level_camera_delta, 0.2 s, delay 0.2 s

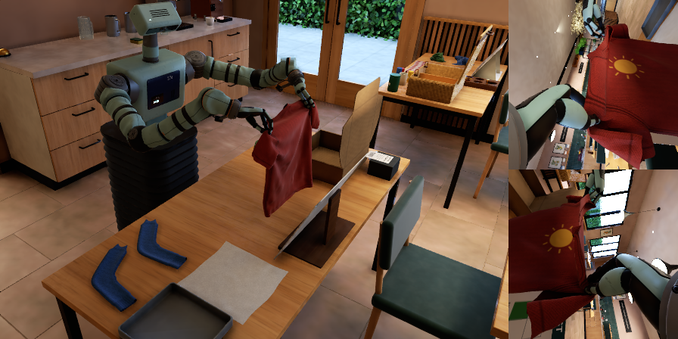R 53 558 1201, 55 74 -38, 81 -38 44, 0, tips 11 37 105, 18 43 106, 2 44 105. L 222 557 1450, 55 74 -38, 11 38 92, 0, tips 9 -38 103, 18 -39 105, 2 -43 108. Base. Camera 968, 1 50 87, 100 -2 0

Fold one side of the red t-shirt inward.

R537502475491500488501t507536478i497475486m502488494 L537503475491499487500t509467480i496524486m503517489 B500500500
